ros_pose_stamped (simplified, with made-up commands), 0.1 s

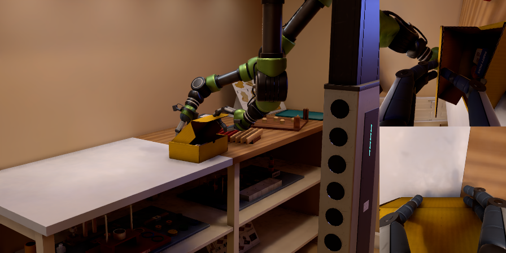R 635 34 66, 28 2 -96, 19 -98 3, 79, tips 0 -49 145, 12 48 146, -12 48 146. L 468 -3 164, 99 8 -7, -7 -1 -100, 4, tips 0 4 139, 12 -17 147, -12 -17 147. Base. Camera -746 1604 563, 64 -74 -21, -76 -65 -1
right_pose: {position: {x: 0.6349, y: 0.0344, z: 0.0664}, orientation: {x: 0.985, y: 0.098, z: 0.140, w: 0.003}}
right_gripper: {position: 0.0792}
right_thumb: {thumb_x: 0.0000, thumb_y: -0.0485, thumb_z: 0.1448}
right_index: {index_x: 0.0115, index_y: 0.0475, index_z: 0.1463}
right_middle: {middle_x: -0.0115, middle_y: 0.0481, middle_z: 0.1461}
left_pose: {position: {x: 0.4683, y: -0.0031, z: 0.1636}, orientation: {x: -0.537, y: 0.497, z: -0.464, w: 0.500}}
left_gripper: {position: 0.0043}
left_thumb: {thumb_x: 0.0000, thumb_y: 0.0042, thumb_z: 0.1395}
left_index: {index_x: 0.0115, index_y: -0.0172, index_z: 0.1467}
left_middle: {middle_x: -0.0115, middle_y: -0.0172, middle_z: 0.1470}
base: {forward: 0.0000, left: 0.0000, turn_left: 0.000}

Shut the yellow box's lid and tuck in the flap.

right_pose: {position: {x: 0.6326, y: 0.0336, z: 0.0635}, orientation: {x: 0.985, y: 0.099, z: 0.139, w: 0.004}}
right_gripper: {position: 0.0797}
right_thumb: {thumb_x: 0.0000, thumb_y: -0.0485, thumb_z: 0.1457}
right_index: {index_x: 0.0115, index_y: 0.0479, index_z: 0.1463}
right_middle: {middle_x: -0.0115, middle_y: 0.0479, middle_z: 0.1466}
left_pose: {position: {x: 0.4614, y: -0.0044, z: 0.1638}, orientation: {x: -0.543, y: 0.500, z: -0.459, w: 0.494}}
left_gripper: {position: 0.0083}
left_thumb: {thumb_x: 0.0000, thumb_y: 0.0082, thumb_z: 0.1405}
left_index: {index_x: 0.0115, index_y: -0.0181, index_z: 0.1467}
left_middle: {middle_x: -0.0115, middle_y: -0.0182, middle_z: 0.1471}
base: {forward: 0.0000, left: -0.0001, turn_left: 0.000}
